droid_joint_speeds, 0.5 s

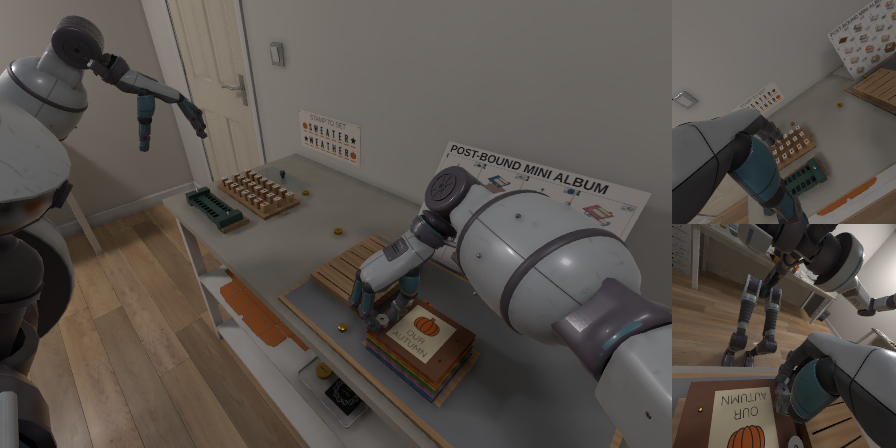R joints 134 43 -97 104 133 -87 -91, 604 -107 872, -2 0 -100, -86 51 2, 15, tips 20 41 153, 34 77 155, 8 74 154. L joints 9 78 72 125 89 -98 23, 490 526 1083, 0 0 -100, -100 0 0, 119, tips 21 14 152, 30 -130 154, 6 -130 154. Torso joints 265. Base. Camera 279 -374 1353, 53 65 -55, 76 -65 -3

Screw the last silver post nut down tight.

[0.19, 0.45, -0.21, 0.50, -0.54, 1.10, 1.71, 1.00, 0.003, 0.012, -0.005, 0.000, -0.005, -0.002, 0.001, -0.004, -0.002, -0.01, 0.00, -0.01, 0.00, -0.01, 0.01, 0.00, 0.00, 0.000, 0.000, 0.000, 0.000, 0.000, 0.000, 0.000, 0.000, 0.000, 0.004, 0.000, 0.000, 0.000]
